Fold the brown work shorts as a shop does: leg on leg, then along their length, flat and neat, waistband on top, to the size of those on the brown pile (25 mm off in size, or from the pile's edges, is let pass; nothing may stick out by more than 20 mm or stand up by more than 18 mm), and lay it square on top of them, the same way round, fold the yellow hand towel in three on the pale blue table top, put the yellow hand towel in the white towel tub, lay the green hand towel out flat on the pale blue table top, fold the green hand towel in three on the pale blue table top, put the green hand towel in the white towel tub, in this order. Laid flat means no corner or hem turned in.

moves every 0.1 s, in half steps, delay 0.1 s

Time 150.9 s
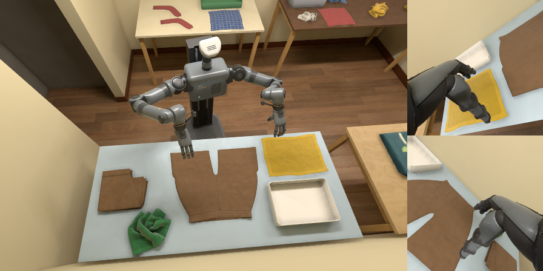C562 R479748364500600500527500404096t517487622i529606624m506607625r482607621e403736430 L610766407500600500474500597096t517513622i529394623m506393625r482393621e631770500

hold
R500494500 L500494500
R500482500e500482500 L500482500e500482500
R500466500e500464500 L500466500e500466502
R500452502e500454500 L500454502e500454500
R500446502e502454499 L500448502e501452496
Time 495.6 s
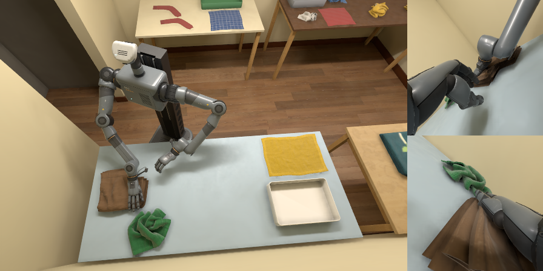C562 R392837313503596471508471405028t558603574i533642597m506653601r478644597e340768420 L426814357457579457556561556031t517477624i526429625m506429625r485429621e524745429

hold
R500494500i500501500
R500484500502500500500r500500499
R500470500
R498454500504500501500r500499500e476468486
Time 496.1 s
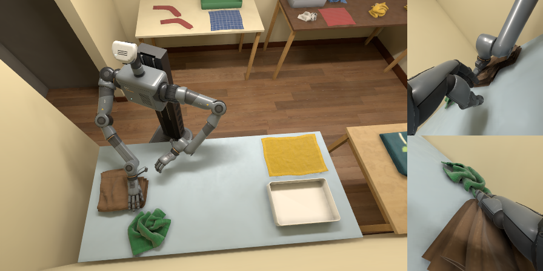C562 R392834314502596472508471405029t558603574i533643597m506653601r478644597e338766420 L426814357457579457556561556031t517477624i526429625m506429625r485429621e524745429

R494438499506500501500i500500499e469454483
R487426501508500502500r500500501e462448485
R475420509510500502500i500500499e450444493
R461420516510500500500e441438497
R453430518510500500500
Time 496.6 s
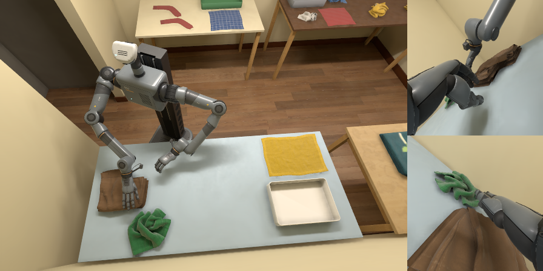C562 R387814315502598478508478403028t558603574i533643596m506653601r478645597e326752417 L426814357457579457556561556031t517477624i526429625m506429625r485429621e524745429

R448440519510502500500r500500499
R446446520510502500500i500500501
R442450521510502502500r500500499
R435452522508504502500
R431456525508504500500
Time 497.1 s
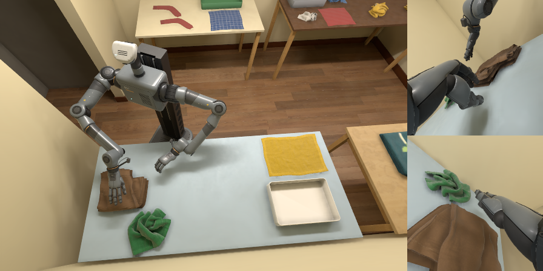C562 R371799321500599486506486401028t558603574i533643597m506653601r478644597e311741421 L426814357457579457556561556031t517477624i526429625m506429625r485429621e524745429

R426460528510504500500e450460529
R421464529510504500500e451460534
R419470529508504500500e452466538
R420478527508504500500e456470537
R429486523506502501500
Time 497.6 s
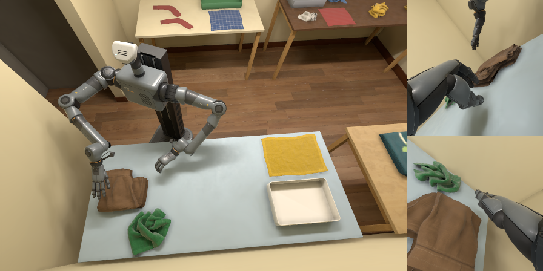C562 R350791329500600494502494400028t558603574i533643597m506653601r478644597e298731431 L426815357457579457556561556031t517477624i526429625m506429625r485429621e524745429

R444490520506502501500
R462494514
R478498507
R489500504
hold
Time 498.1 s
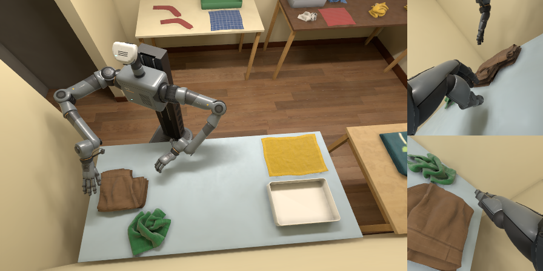C562 R340789332500600496502496400028t558603574i533643597m506653601r478644597e293730436 L426814357457579457556561556031t517477624i526429625m506429625r485429621e524745429

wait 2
Lt505498500i500496500m500499500
Lt529485497i502478500m500487503r500495501
Lt548466485i504456493m500459502r498481502
Lt546448469i506439476m500441492r496453495
Lt519441458i505456477m500441479r494441481
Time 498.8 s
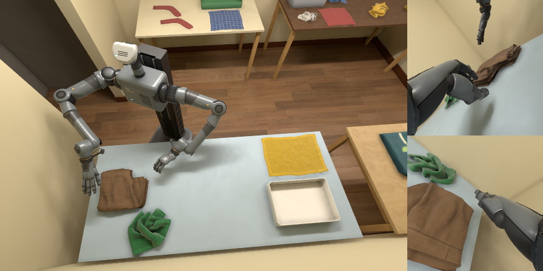C562 R340789332499600497502497400028t558603574i533643597m506653601r478644597e293729436 L426814357457579457556561556040t557455616i529395622m506401629r484416624e524745429

Lt494453465i503477482r496456479
Li501493493r498478485
Lt491490493i501494494m500490491r499490491
Lt495496498m500493493r499494494
L499498498t496497498r499495495
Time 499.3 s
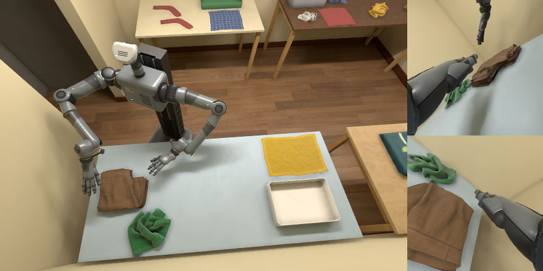C562 R340789332499600496502496400028t558603574i533643597m506653601r478644597e293729436 L426814357457579457556561556029t562399575i533358598m506349604r479360601e524745429

L494496492500502498500t497498499
L487492485503502497500
L479486475505504495500
L468480462506506493500e489514469
L456478451509506490500e481516450
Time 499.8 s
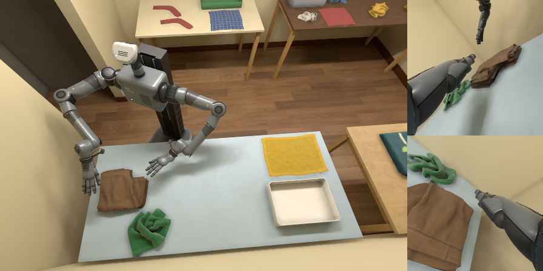C562 R340789332499600496502496400028t558603574i533643597m506653601r478644597e293730436 L422812353458582460559558556028t558397574i533357597m506347602r478356597e523747425

L450478449509508490500e475496431
L452480450509508490500e471472419
L456482451509506490500e467464421
L458486451506506491500e460466423
L456488451506508491500e457472428
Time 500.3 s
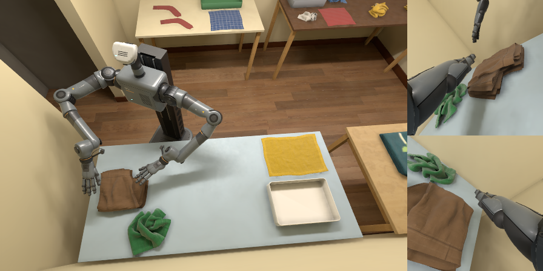C562 R340789332499600496501496400028t558603574i533643597m506653601r478644597e293729436 L410808340464589471569546556028t558397574i533357597m506347602r478356597e514742404

L452488450509508490500e454470432
L450490449509508490500
L447492447509508490500
L440496441507510489500
L431500435505512489500
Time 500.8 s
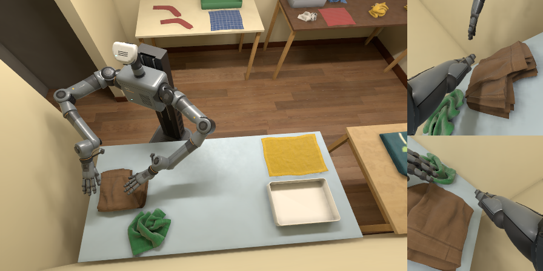C562 R340789332499600496502496400028t558603574i533643597m506653601r478644597e293729436 L397806326471594481577534553028t558397574i533357597m506347602r478356597e498733385

L426506431505514489500
L422510431505516489500
L426516438504516491500
L436522446504516491500
L455530463504512493500
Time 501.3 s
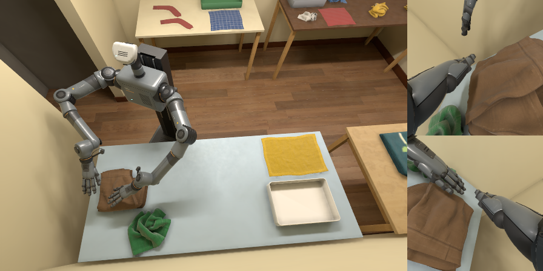C562 R340789332499600496501496400028t558603574i533643597m506653601r478644597e293729436 L377810309479597490588523542028t558397574i533357597m506347602r478356597e469732370

L474534478503508495500
L488542489501504496500
L495546495
L500540500
L500526500
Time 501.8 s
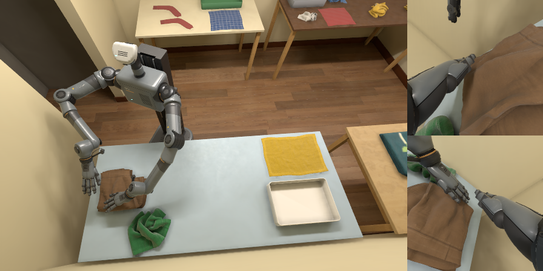C562 R340789332499600496502496400028t558603574i533643597m506653601r478644597e293729436 L372821304483598493591519538028t558397574i533357597m506347602r478356597e460741369

L500512498
hold
hold
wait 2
L500506500
L500512502
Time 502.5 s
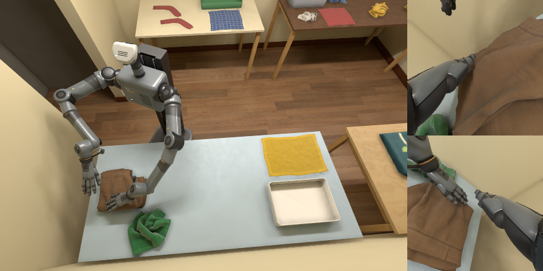C562 R340789332499600496502497400028t558603574i533643597m506653601r478644597e293729436 L372823304483598492591519538028t558397574i533357597m506347602r478356597e460743369

L500520502500500502500
L500526500
L502530500500500502500
L500528500
L500524502i500500499
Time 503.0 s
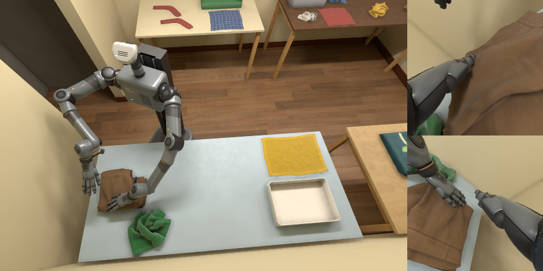C562 R340789332499600496502496400028t558603574i533643597m506653601r478644597e293729436 L372830304481598492590520538029t558397574i533357596m506347601r478356597e459750371

L500518502
L500512500500500500500
Lt499500500i500500499
Li500500498
Li500500498m500502502
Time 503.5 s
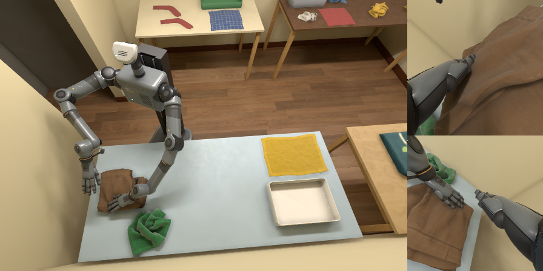C562 R340789333499600496502496400028t558603574i533643597m506653601r478644597e293729436 L371832304479598492590522538029t558397574i533357596m506346600r478356597e458752371

Li500500497
L502508500500500498500
L502510500500500500500i500500496
L500510502497500503500i500500498
L500514502497500505500i500498497m500502502
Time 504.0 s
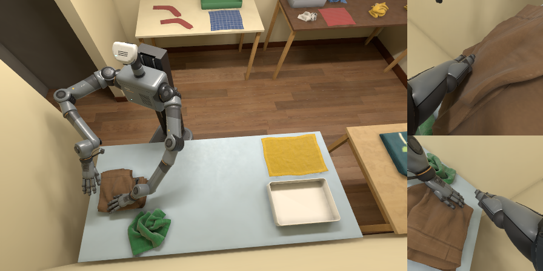C562 R340789332499600496502496400028t558603574i533643597m506653601r478644597e293729436 L371833304478597491590524538029t558397574i534356592m506347601r478356597e459754372

L498516500497500505500i500501502
L498516500496500507500i500502504m500502503
L500518500496500507500
L500518500497502505500i500500501
L500520500497502505500i500501503
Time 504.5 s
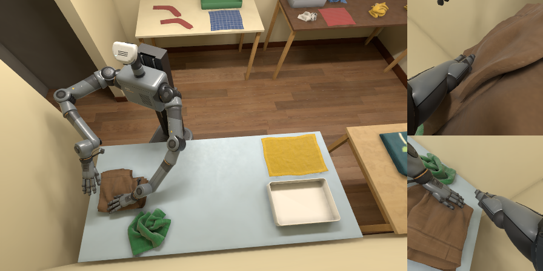C562 R340789333499600496502496400028t558603574i533643597m506653601r478644597e293729436 L370835303470595487587533537029t558397574i534356593m506346601r478356597e460762375

L500520500497500505500i500502504
L502520500497500503500i499504506m500503504
L502518500498500501500i499505506
Lm500504504
Lt499500500i499504505m500502502
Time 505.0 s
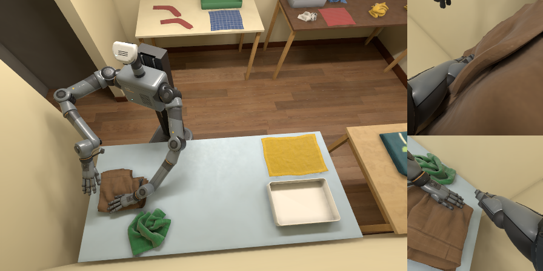C562 R340789333499600496501496400028t558603574i533643597m506653601r478644597e293729436 L369836303463592485585540535029t557397574i533357596m506346601r478356597e460767378

Lt498499500m500502502
Lt498499500m500503503
Lt497499500
Li499504504
Lt497499500
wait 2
Lm500502502
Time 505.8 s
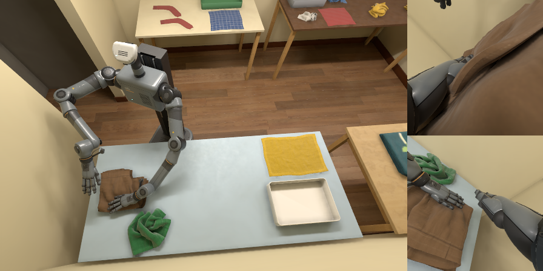C562 R340789333499600496502496400028t558603574i533643597m506653601r478644597e293729436 L369836303463592485585540535027t555396574i533357596m506347601r478356597e460767378

Lt498500501
hold
L502512500
L502506500i499504505
L504494499501500494500
L502478499504500493500
L502462499504500493500
L504446499502500492500t499500499i500502502
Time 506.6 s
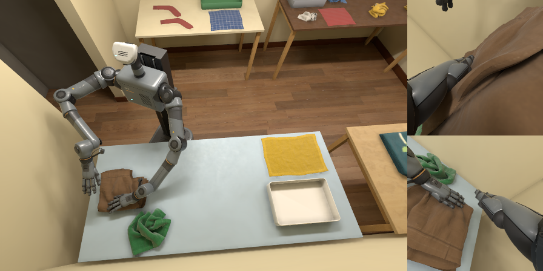C562 R340789332499600497502497400028t558603574i533643597m506653601r478644597e293729436 L370832303466593486586536536025t554396574i533360600m506349603r478356597e463761375

L509440504501498494500t502500500i500500499m500499499
L517440514500492500500t504501500i500497497m500498498
L531444528499490506500t504501500i500497496
L545450545496488509500
L557458563496486509500i500499499
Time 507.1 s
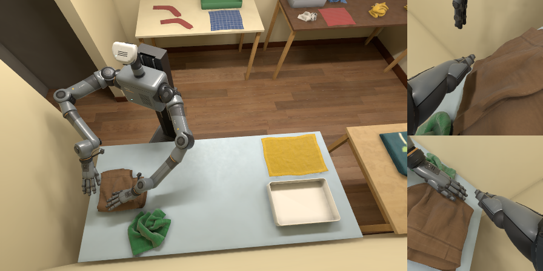C562 R340789332500600497502497400028t558603574i533643597m506653601r478644597e293729436 L377816309466593482583538542027t558397574i533358597m506347602r478356597e479750376

L565466573494486509500
L567474575494488509500
L564486570494488509500
L561496565496488509500
L561504563496490507500
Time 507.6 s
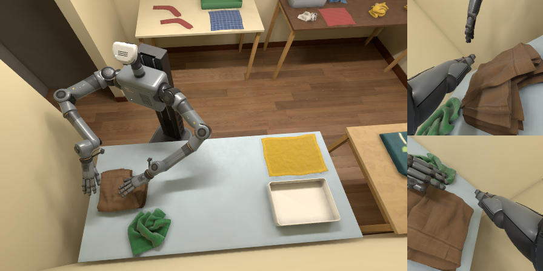C562 R340789332500600497502497400028t558603574i533643597m506653601r478644597e293729436 L394810328461588473573547549028t558397574i533357597m506347602r478356597e504756396

L562506562494490507500
L564506562494490507500
L566506562494490507500
L566508562494490507500
L564510562494488507500
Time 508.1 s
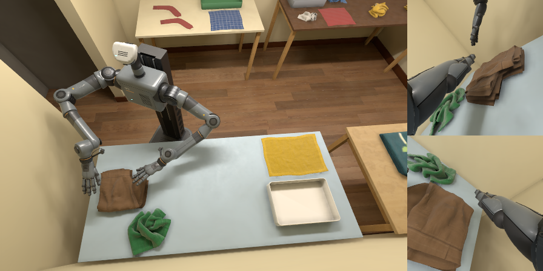C562 R340789332500600497502497400028t558603574i533643597m506653601r478644597e293729436 L411810344458584464565555553028t558397574i533357597m506347602r478356597e517766425

L561512555495490505500
L555512548497492505500
L544512539497492503500
L534512530498494501500
L522508520500496502500
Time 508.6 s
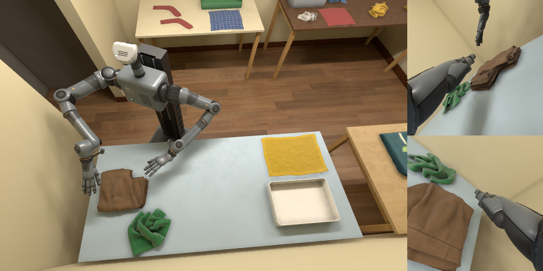C562 R340789332500600496502497400028t558603574i533643597m506653601r478644597e293729436 L424812356458580458558560555028t558397574i533357597m506347602r478356597e516773454

L514504511
L507502504
hold
L500502500
hold
hold
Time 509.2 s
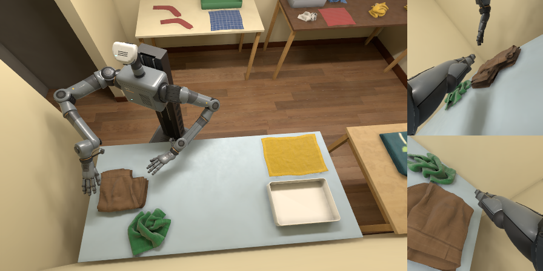C562 R340789332499600496502497400028t558603574i533643597m506653601r478644597e293729436 L426813357458580457557560556028t558397574i533357597m506347602r478356597e515773457

R497500505498500500500
R491502512496500499500
R482506525492500500500
R473508535486500499500
R467514546482500498500
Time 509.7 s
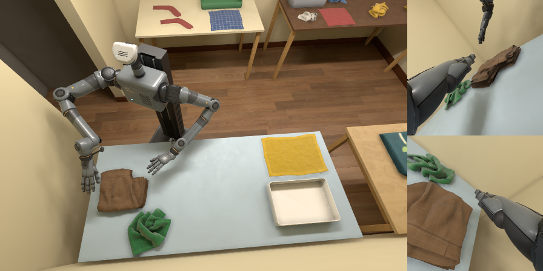C562 R337790337500599490501490401028t558603574i533643597m506653601r478644597e288731443 L426813357458580458557560556028t558397574i533357597m506347602r478356597e515773457

R461520553480500499500
R463530553478498499500
R465534552476498498500
R470538549476500498500
R475542546476500498500
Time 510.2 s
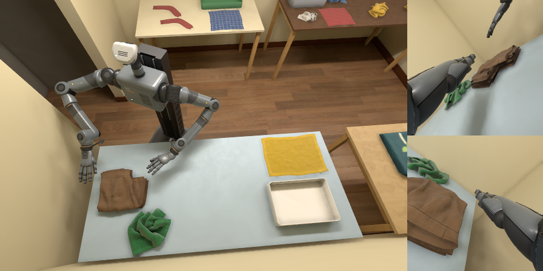C562 R327797350501595468502468405028t558603574i533643597m506653601r478644596e280741464 L426813357458580458557560556028t558397574i533357597m506347602r478356597e515773457

R480546541476498498500
R485548538476498498500
R490550533476500498500e515576561
R495554530476500498500e525586559
R498562524476500498500e539600560
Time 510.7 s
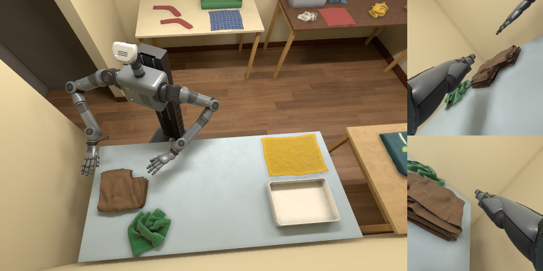C562 R324809359502585447502447415028t558603574i533643597m506653601r478644596e282760482 L426813357458580458557560556028t558397574i533357597m506347602r478356597e515773457

R499566522476500498500e557612563
R498560516480500499500e572610560
R497554514485500501500e579598549
R496540509490502500500e557562530
R497528505e524524512
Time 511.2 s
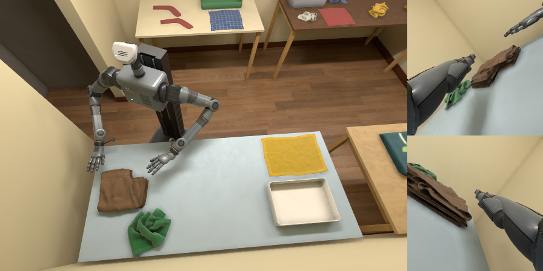C562 R324824363502575434502434425028t558603574i533643597m506653601r478644596e299785496 L426813357458580457557560556028t558397574i533357597m506347602r478356597e516773457

R500512500498500500500e506504501
R500504500
hold
hold
R503484495502500500500e497498495
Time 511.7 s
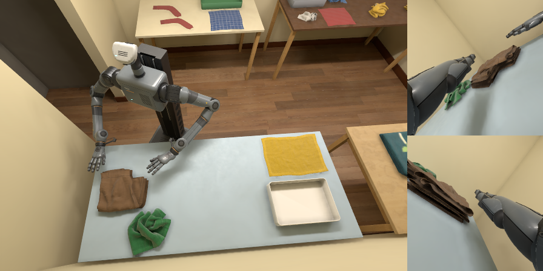C562 R323825364502575433502433425028t558603574i533643597m506653601r478644596e299785496 L426813357458580457557560556028t558397574i533357597m506347602r478356597e515773457

R505472489506502499500e485488486
R508460481511502496500e453454464
R507454479515504495500
R506446475519506496500
R508436467526506494500
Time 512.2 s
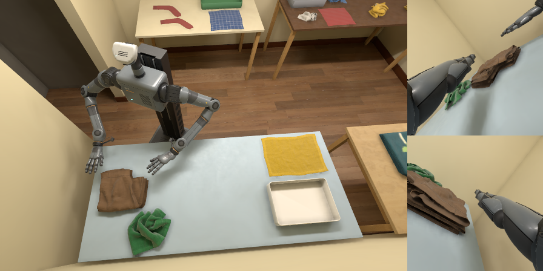C562 R325814359503581442498442419028t558603574i533643597m506653601r478644596e287771485 L426813357458580457557560556028t558397574i533357597m506347602r478356597e516773457

R511428461530510493500
R511434460528518492500
R514440458524522493500
R512446458522524493500e505458425
R512450458522524493500e511462425
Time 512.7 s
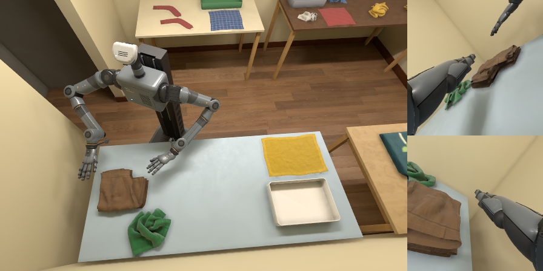C562 R328797348501593463480464409028t558603574i533643597m506653601r478644596e282752463 L426813357458580457557560556028t558397574i533357597m506347602r478356597e516773457

R510454457520524492500
R509462459520524494500
R508472465517522496500
R507480471515516495500
R505488481511510496500
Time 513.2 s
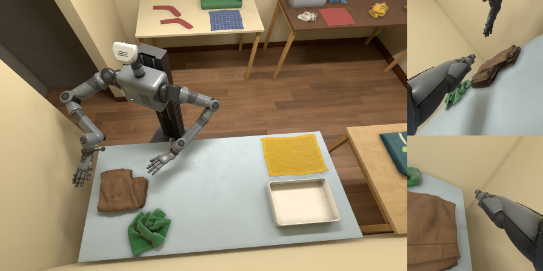C562 R331789338501598480460482410028t558603574i533643597m506653601r478644596e288747446 L426813357458580457557560556028t558397574i533357597m506347602r478356597e516773457

R502494490504506499500
R499498496502504500500
hold
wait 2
Rt502499501i500499501
Rt516486509i499493508m500496505r500499502
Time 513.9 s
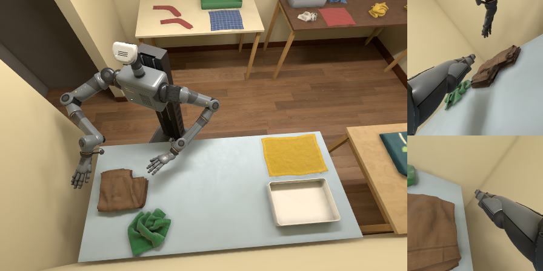C562 R331788337501599483457485411028t558603574i533643597m506653601r478644596e290746443 L426813357458580457557560556028t558397574i533357597m506347602r478356597e516773457

Rt522459526i498482517m500485513r501492509
Rt505430542i497473521m500470520r502482516
Rt466412541i497473517m500466517r503476518
Rt441423523i498481510m500471509r503473515
Rt454457507m500483503r502482508
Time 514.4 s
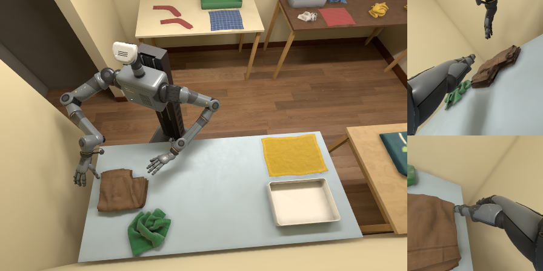C562 R331788337501599483457485411078t557521622i530612621m506619623r480623615e290746444 L426813357458580457557560556028t558397574i533357597m506347602r478356597e516773457

Rt478477497r501489504
Rt489491498
Ri500499501r500497501
R500502498500502498500m500499500
R502506492500506498500t498501500i500497501m500497500r500497500
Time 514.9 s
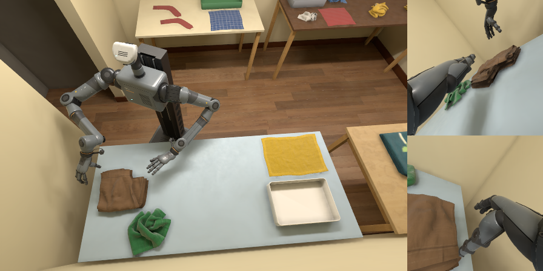C562 R331788337501599483457485411096t518488622i529607623m506607624r482607621e290746443 L426813357458580457557560556028t558397574i533357597m506347602r478356597e516773457

R501512486503510497500
R503516480505514495500t500505502i500497501m500496501r500497500
R503520476508520494500i500499500m500496501r500496500
R502526472508524492500t500507501i500498500m500496500
R503528468508524492500i500498499m500496499r500496500
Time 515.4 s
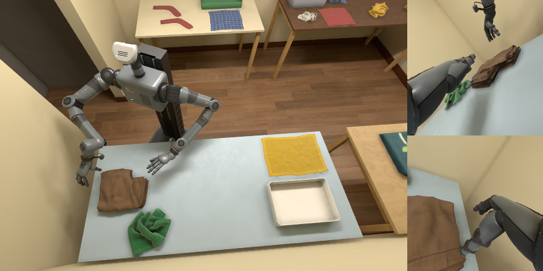C562 R331792332504599487445492417092t517492623i528599626m506602625r482602621e296749436 L426813357458580457557560556028t558397574i533357597m506347602r478356597e516773457

R503526468508524492500t500505500i500500499m500496500r500495500
R501526467508524492500t500504500i500502498m500495500
R501528467508526492500t500504500i500499498m500494500r500495500e544500461
R503528468510526492500t500504500i500495498m500495500r500495500
R503526468508524492500t500504500i499492499m500495500r500495500
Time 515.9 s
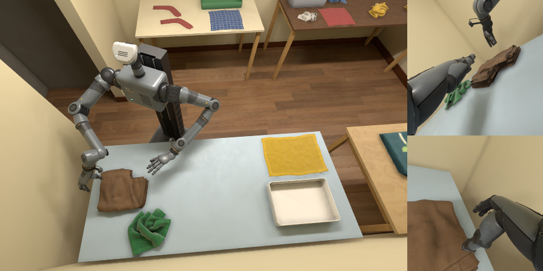C562 R332800323510599494426504432077t517500624i528594625m506594624r483595621e308750425 L426813357458580457557560556028t558397574i533357597m506347602r478356597e516773457

R503528468508524492500t500504500i500496500m500495501r500495500
R501526467508524492500t500504500i500495500m500495500r500495500
R503526470508524492500t500504500i500495500m500495500r500495500
R502524472508524494500t500504500m500495500r500495500
R502520476505520495500t500504500i500495500m500495500r500495500
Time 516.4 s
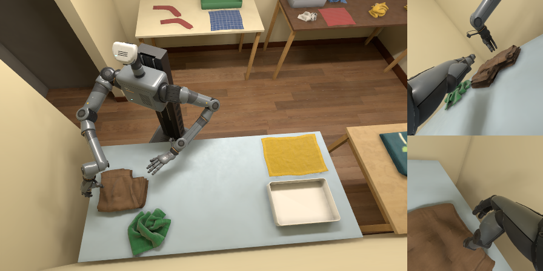C562 R333808315518598500414516452063t517506624i527585625m506586625r484587621e327750415 L426813357458580457557560556028t558397574i533357597m506347602r478356597e516773457

R500514482503514497500t500504500i500496500m500495500r500495500
R499510487503510497500t500504500m500496500r500496500
R499506494502506499500t500504500r500497500
Ri500497500
Rt500499500i500499500
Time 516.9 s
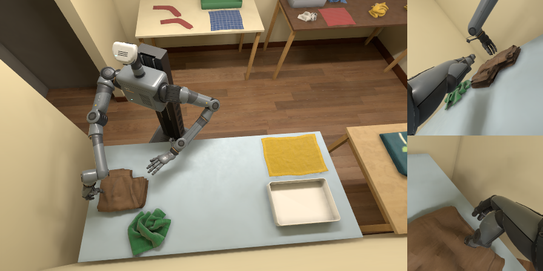C562 R334811311521598502410520461052t517512624i527580625m506580625r484581621e340748412 L426813357458580457557560556028t558397574i533357597m506347602r478356597e516773457

R498500500t500501500i500501500
Ri500501500
R500500500
R500500502
R499502506
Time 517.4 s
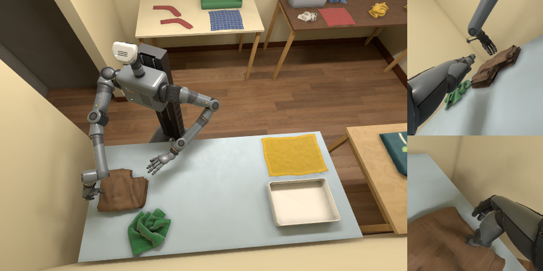C562 R334811311521598501410520461051t517513624i527580625m506580625r484580621e340749412 L426813357458580457557560556028t558397574i533357597m506347602r478356597e516773457

R495504511
R494508519
R495510523
R495514523
R496516518
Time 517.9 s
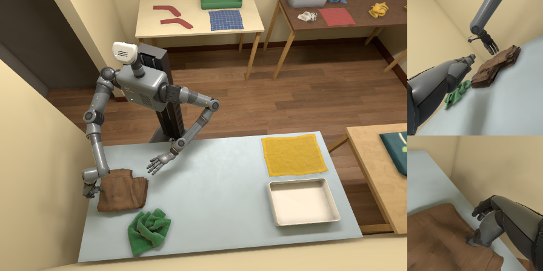C562 R333813315521598501410520461051t517513624i527580625m506580625r484580621e329752415 L426813357458580458557560556028t558397574i533357597m506347602r478356597e515773457

R498518508
R500522502
R500524500
R500522500
R500516500
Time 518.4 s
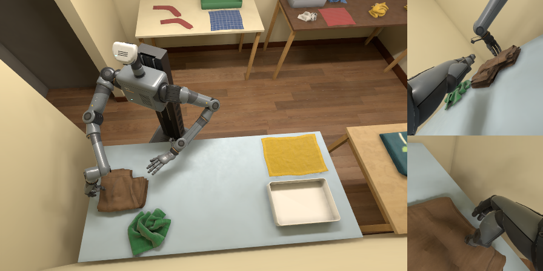C562 R332819317521598501410520461051t517513624i527580625m506580625r484580621e329755416 L426813357458580457557560556028t558397574i533357597m506347602r478356597e515773457

R500510500
hold
R500502500
hold
hold
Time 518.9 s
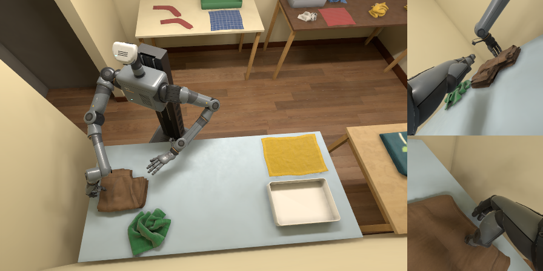C562 R332821317521598501410520461051t517513624i527580625m506580625r484580621e330756416 L426813357458580457557560556028t558397574i533357597m506347602r478356597e516773457

R501500502r500497500
R503500503t500507500i500496500m500498500r501494500
R503498503t499502500i500498500r500498500
R504498501t500505500i500497500r500496500
R504500501t501515498i499491499m500494499r500496500
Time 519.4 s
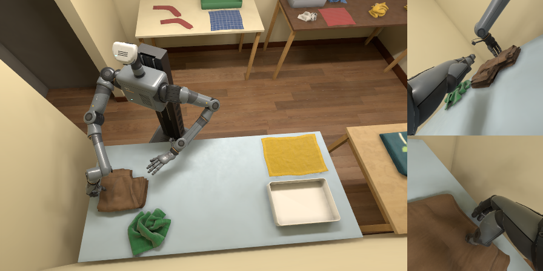C562 R333821318521598501410520461045t517517624i526577625m506578625r485576621e329756416 L426813357458580457557560556028t558397574i533357597m506347602r478356597e516773457

R504500501t500504500i500495500m500495500r500497500
R503498503t500501500i500498500m500499500r500497500
R503498503t500505499i500496500m500497500r500495500
Rt500499500i500499500m500499500r500498500
R502500500t500505499i500496499m500497499r500496500
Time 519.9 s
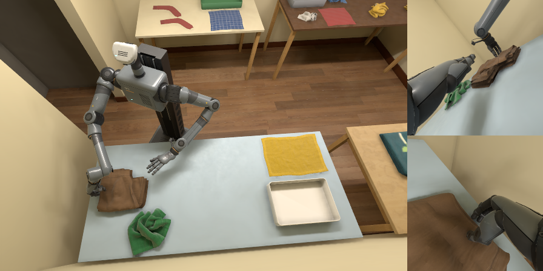C562 R334820318521598501410520461029t517526623i526570625m506573624r485570621e329756417 L426813357458580457557560556028t558397574i533357597m506347602r478356597e516773457

R504498501t499499501i500499500m500498500r500499500
R505498503t500503500i500498500m500499500r500497500
Rt501514496i499492498m500496499r500497500
R503500503t503526491i499485496m500492498r500497500
Rt503528489i499483495m500490498r500497500
